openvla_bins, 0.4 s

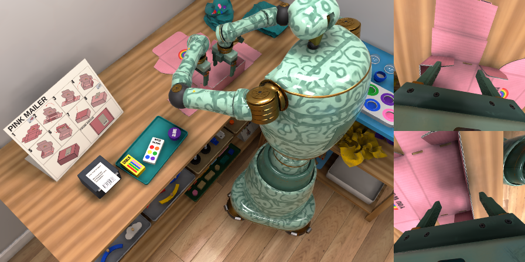R 124 -291 1665, 1 56 83, 73 56 -39, 90. L 6 -246 1660, 0 55 84, -72 -58 38, 83. Base. Camera 1341, 0 -54 -84

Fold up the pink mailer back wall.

123 154 174 128 128 128 209 128 128 128 128 128 128 193 128 128 128
